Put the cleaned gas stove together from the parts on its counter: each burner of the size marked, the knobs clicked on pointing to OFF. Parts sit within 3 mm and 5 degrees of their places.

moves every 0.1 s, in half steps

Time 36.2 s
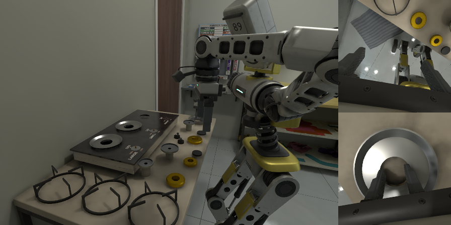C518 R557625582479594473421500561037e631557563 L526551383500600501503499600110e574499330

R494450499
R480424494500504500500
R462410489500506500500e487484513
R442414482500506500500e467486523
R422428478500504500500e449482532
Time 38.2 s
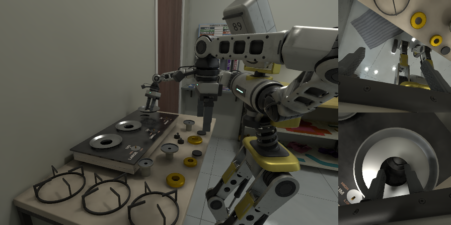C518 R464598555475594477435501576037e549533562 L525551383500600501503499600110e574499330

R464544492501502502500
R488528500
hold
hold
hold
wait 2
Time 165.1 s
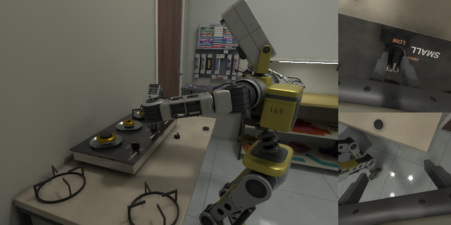C518 R617571569454588489477500597110e694551533 L480603492499600501466500406026e486553420

hold
hold
hold
L500482500
L505464504500502500500
L531454519502510503500
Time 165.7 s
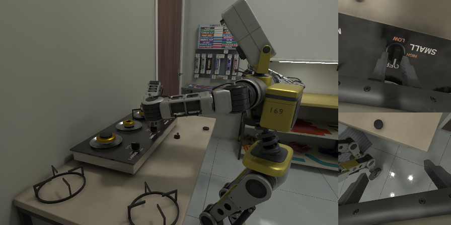C518 R617571569454588489477500597110e694551533 L482598493499600501465500406026e485552420

L558454536503520508534
L578462548505526511500
L585476553506528513500
L589486555506530510500
L590492557506530510500
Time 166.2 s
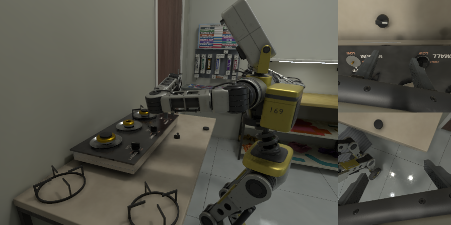C518 R617571569454588489477500597110e694551533 L504590507489599508442500419060e488549433

L592496556509530511500
L593500557509530511500
L591504558510530508500
L591508558510530508500
L592512556510530508500
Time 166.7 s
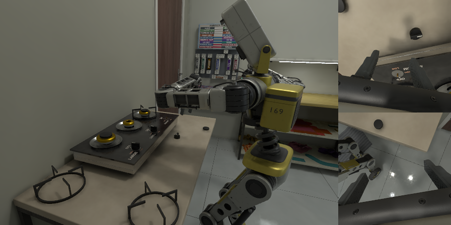C518 R617571569454588489477500597110e694551533 L530591522484597520421499439060e496549451

L592516556511528507500
L589524555513528506500
L589530555513530506500
L586540554513530506500
L581550550513530506500
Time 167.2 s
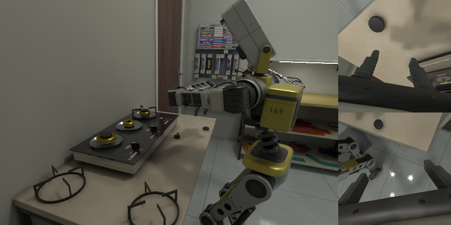C518 R617571569454588489477500597110e694551533 L552598536485593534408500461060e509552466

L570566543512530504500
L557578535514530503500
L534576521510522501500
L514562508506512501500
L501536502
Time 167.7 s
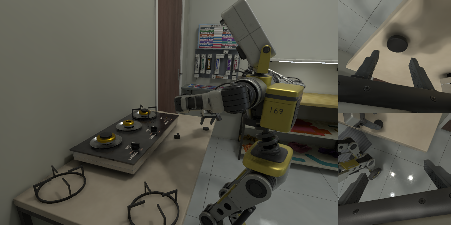C518 R617571569454588489477500597110e694551533 L565617544491589545402499482060e518561470

L500512500502502499500
hold
hold
L498510501
L498520501
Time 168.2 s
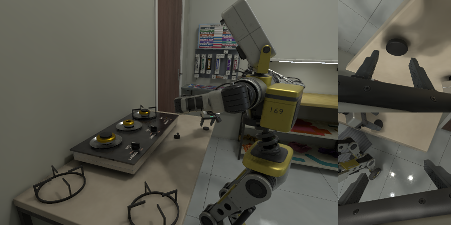C518 R617571569454588489477500597110e694551533 L565620544492588546402500483060e518563470

L500522500
L499518498
L499514498
L500508500
L500504500
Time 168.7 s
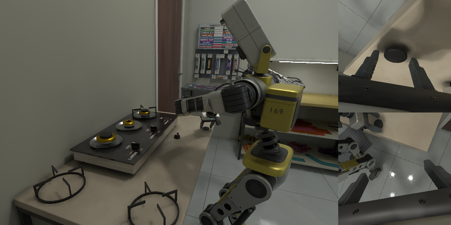C518 R617571569454588489477500597110e694551533 L565624544492588546402500483060e518565469

hold
hold
L500500500500500500475
hold
hold
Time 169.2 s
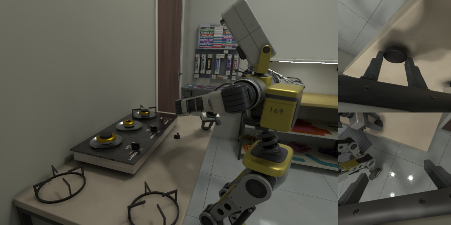C518 R617571569454588489477500597110e694551533 L565624544492588546402500483042e518565469

hold
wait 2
L500478500500500500490
L497452499
L486426497
L471410492
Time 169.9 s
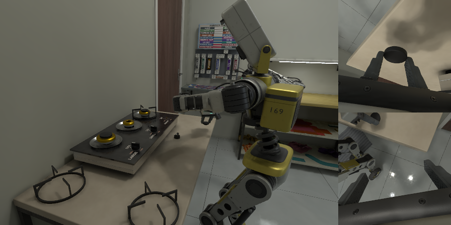C518 R617571569454588489477500597110e694551533 L564614544492588546402500483042e516560469

L454410487
L439418482
L426430476
L417440474
L410452474
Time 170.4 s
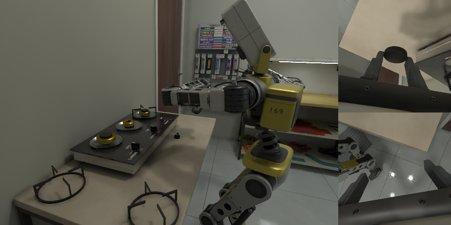C518 R617571569454588489477500597110e694551533 L544591538492588546401500483042e502549459

L405460473
L404466471
L403472469
L401478470
L399480471
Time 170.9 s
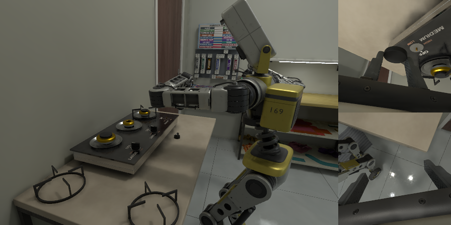C518 R617571569454588489477500597110e694551533 L516583529492588546401500483042e490545441

L398484470e477484441
L398488470e482490445
R500500500 L398494470e486496447
L398498470e490502454
L399500467498498501500e492500458
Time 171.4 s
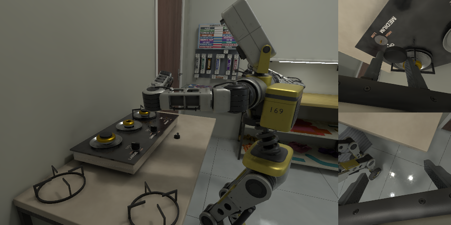C518 R617571569454588489477500597110e694550533 L488581521492588546401500483042e485544426

L400502469
L398504470500500500500
L398508470
L398514470
L401518470
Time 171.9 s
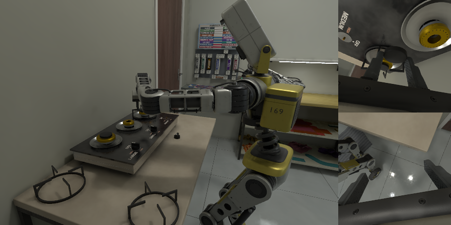C518 R617571569454588489477500597110e694551533 L459583512492588546402500483042e484544419

L403526469
L409534472
L439542482
L469544491
L489528498
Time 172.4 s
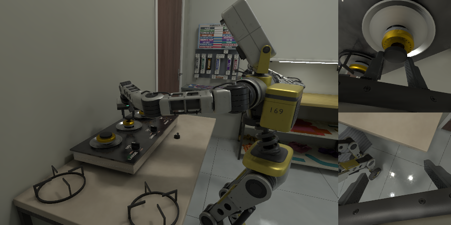C518 R617571569454588489477500597110e694551533 L442594507492588546402500482042e485548421

hold
hold
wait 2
L500502500
hold
L500504500
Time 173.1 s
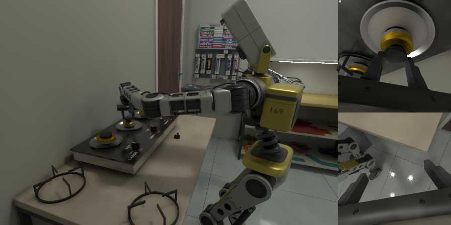C518 R617571569454588489477500597110e694551533 L442594507492588546402500482042e485549421

L501506502
L501506502
L500504500
L499506498
L500510500
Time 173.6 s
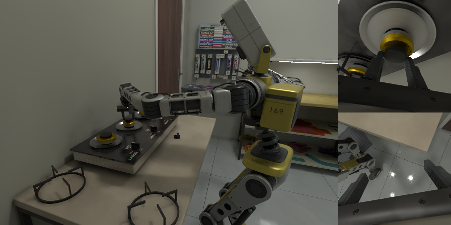C518 R617571569454588489477500597110e694551533 L442596507492588546402500482042e485550421

L500510500
hold
hold
L500500500500500500516
hold
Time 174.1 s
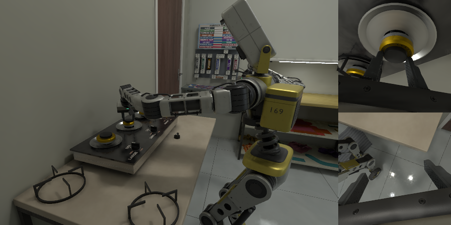C518 R617571569454588489477500597110e694551533 L442597507492588546402500482056e485550421

hold
hold
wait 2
L503482501
L510464501497502499500
L544456503492508498500
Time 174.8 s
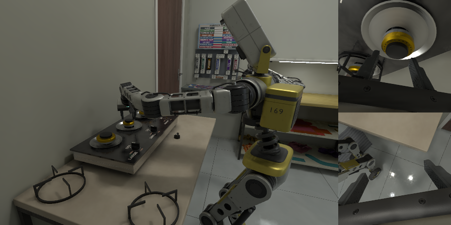C518 R617571569454588489477500597110e694551533 L443593507492589546401500483058e485548421

L580460506487516499469
L599468506483520499500
L608478505480522498500
L611488508480522498500
L613496507481522500500
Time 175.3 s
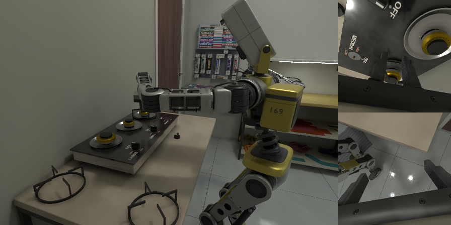C518 R617571569454588489477500597110e694551533 L466586509499594533400500499027e485543422

L612504505481522500500
L610512506481522500500
L607522508482522502500
L603534506482524502500
L593552505481522503500
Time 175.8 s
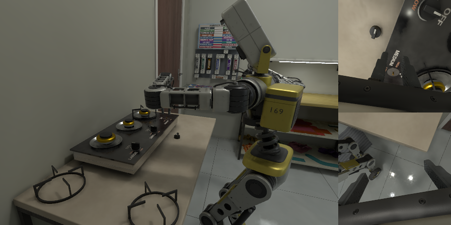C518 R617571569454588489477500597110e694551533 L500590511503599514403500523027e487543432

L581568505482522505500
L561584504484522505500
L538594500486518504500
L518588498492510503500
L504568500
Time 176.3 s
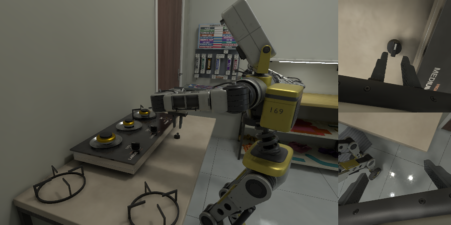C518 R617571569454588489477500597110e694551533 L514613511500600500408500539027e492552443

L500538500500500500500
hold
hold
hold
hold
L500510500
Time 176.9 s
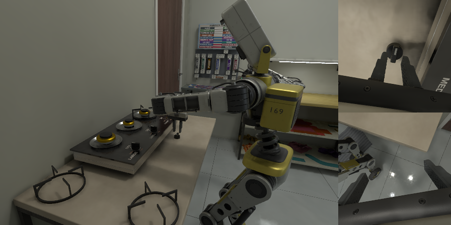C518 R617571569454588489477500597110e694551533 L514618511500600500408500539027e492555443

L500522500
L500526500
L500520500
L500514500
L500510500
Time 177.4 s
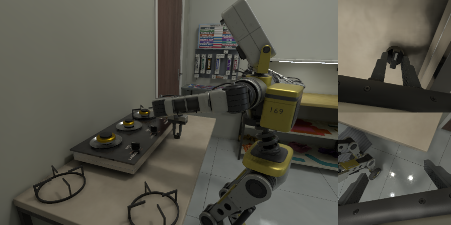C518 R617571569454588489477500597110e694551533 L514623511500600500408500539027e493557443

hold
hold
L500498500500500500473
hold
L500500500
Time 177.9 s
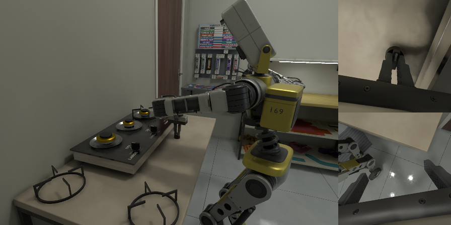C518 R617571569454588489477500597110e694551533 L514623511500600500408500539011e493557443

hold
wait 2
L500478500
L500454500500502500500
L499444503500516500500
L498444504500534500500
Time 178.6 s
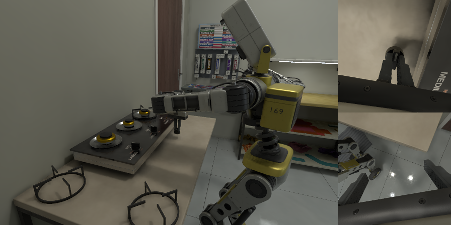C518 R617571569454588489477500597110e694551533 L514614511500600500412500547011e492554443

L493436511500552500500
L488426519497564499500
L483424532497570499500
L478430544500574500500
L470444557500576500500
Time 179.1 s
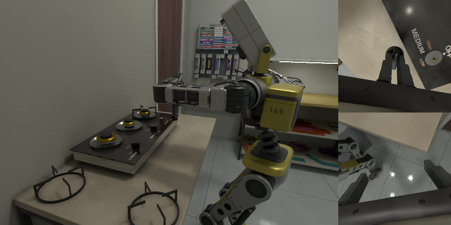C518 R617571569454588489477500597110e694551533 L510594520500600500458500591011e493543448

L463458566500576500500
L460478572500576500500
L459498573501574502500
L464516563501564502500
L473530548501552502500
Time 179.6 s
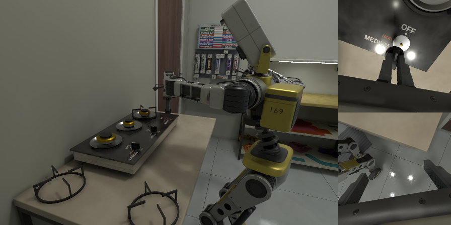C518 R617571569454588489477500597110e694551533 L500592537501600500517500598011e506539465

L483540530501534502500
L490542514501518502500
L496526505501508502500
hold
L500502500
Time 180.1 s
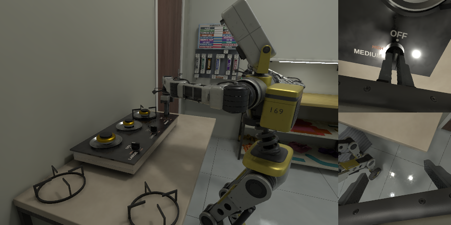C518 R617571569454588489477500597110e694551533 L498599541500600500534500594011e512542470

L500502500
hold
hold
L502500499500496500500
L502504499500488500500
L500506500500486500500
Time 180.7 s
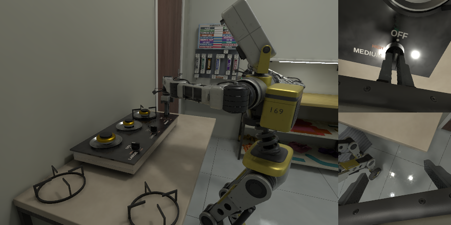C518 R617571569454588489477500597110e694551533 L498600541500600500530500595011e512542470

L500506500
L500504500
L500504500
L500506500
L500510500
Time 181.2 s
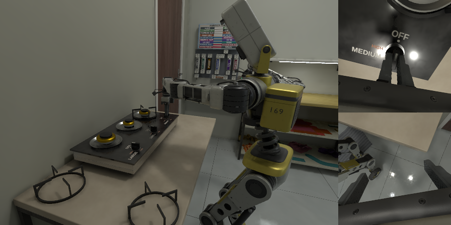C518 R617571569454588489477500597110e694551533 L498601541500600500527500596011e512543470

L500510500
L500510500
L500510500
L500512500
L500514500
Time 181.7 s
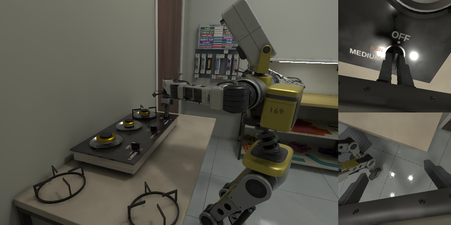C518 R617571569454588489477500597110e694551533 L498603541499600500527500596011e512544470

L500518500
L500522500
L500526500
L500530500
L500536500
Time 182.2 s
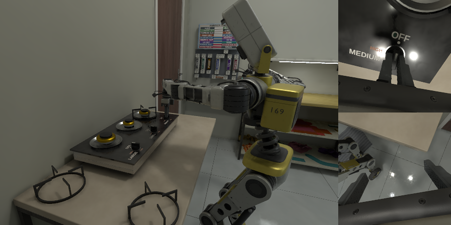C518 R618571568454588489477500597110e694551533 L498604541499600501527499596011e512545470

L500540500
L500544500
L500548500
L500554500
L498504501
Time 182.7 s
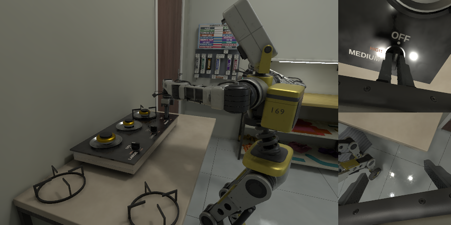C518 R618571568454588490477500597110e694551533 L498604541499600501527499596011e513545471

hold
hold
hold
hold
hold
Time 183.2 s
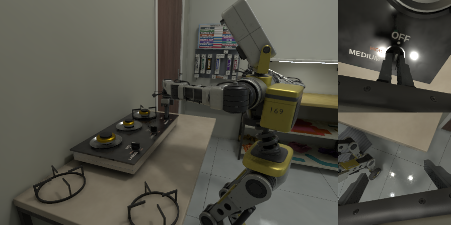C518 R617571569454588489477500597110e694551533 L498604541500600500527500596011e513545470

R500502500 L500502500
L500498500
hold
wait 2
L500498500500500500515
hold
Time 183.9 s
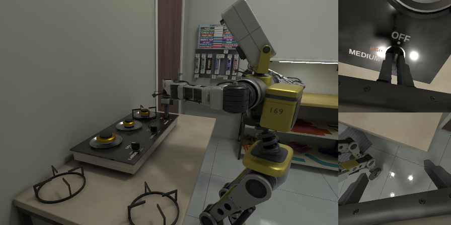C518 R617571569454588489477500597110e694551533 L498604541500600500527500596015e512545470

hold
hold
hold
hold
L500484500
L500468496499496498500
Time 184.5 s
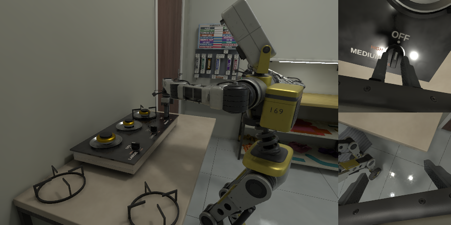C518 R617571569454588489477500597110e694551533 L498601541500600500527500596026e512544470

L484458475500486496500
L467456448498474494500
L452462428498462489500
L447472420499456487500
L446482414500454486500
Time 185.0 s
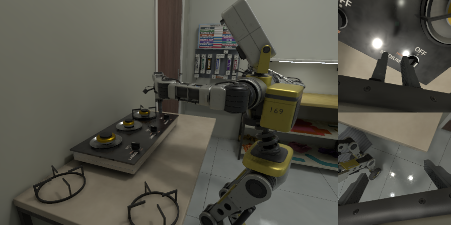C518 R617571569454588489477500597110e694551533 L487591524508600501495500600026e498540455

L444486412500454486500
L443490413503454486500
L443490418503454486500
L442492416503454486500
L442494416506456487500
